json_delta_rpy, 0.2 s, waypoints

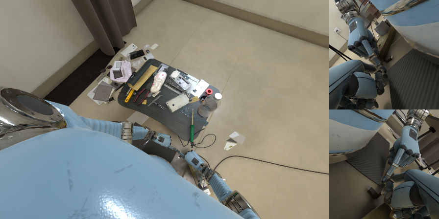R 337 -128 22, 9 -9 -99, 21 97 -7, 0, tips 34 119 86, 32 167 127, 6 63 69, -9 58 62, -21 58 56. L 344 50 21, 13 7 -99, -15 99 5, 0, tips 34 -119 86, 32 -167 127, 6 -62 69, -9 -58 63, -21 -58 57. Camera 277 29 925, 31 19 -93, 52 -86 0

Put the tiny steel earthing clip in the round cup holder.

{"right": {"position": {"x": -0.5, "y": 0.8, "z": -1.3}, "thumb": {"thumb_x": -0.2, "thumb_y": -0.2, "thumb_z": 0.5}, "middle": {"middle_x": 0.0, "middle_y": 0.0, "middle_z": 1.0}, "ring": {"ring_x": -0.4, "ring_y": -0.1, "ring_z": 0.8}, "little": {"little_x": 0.7, "little_y": 0.1, "little_z": -0.3}}, "left": {"position": {"x": -0.3, "y": -1.4, "z": -0.3}, "thumb": {"thumb_x": -0.2, "thumb_y": 0.6, "thumb_z": -0.7}, "index": {"index_x": -0.1, "index_y": 0.1, "index_z": 0.1}, "middle": {"middle_x": 0.0, "middle_y": 0.0, "middle_z": -0.1}, "ring": {"ring_x": -0.2, "ring_y": -0.2, "ring_z": -0.5}, "little": {"little_x": 0.6, "little_y": 0.1, "little_z": 0.1}}}
